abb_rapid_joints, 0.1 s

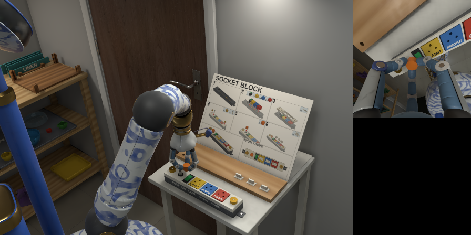R joints 22 26 60 113 -27 56 -172, 422 185 87, 1 2 -100, -74 -67 -2, 21, tips 0 -20 146, 16 9 146, -14 8 146. Torso joints 495. Base. Camera -102 -731 934, 41 75 -52, 84 -53 -10
MoveAbsJ [22.5,26.4,60.4,112.6,-27.0,55.6,-171.6], vmax, fine, tool0;
g_MoveTo 20.5;
Set_thumb [0.0,-19.7,146.0];
Set_index [16.3,9.1,145.6];
Set_middle [-14.2,8.2,146.1];
Set_torso [494.5];
Set_base [0.0,0.0,0.0];

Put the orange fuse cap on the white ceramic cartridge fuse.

MoveAbsJ [23.6,28.2,65.1,113.7,-29.5,56.3,-168.3], vmax, fine, tool0;
g_MoveTo 6.1;
Set_thumb [0.0,-12.3,142.6];
Set_index [7.0,4.0,141.0];
Set_middle [-4.1,2.8,141.0];
Set_base [0.0,0.1,0.0];
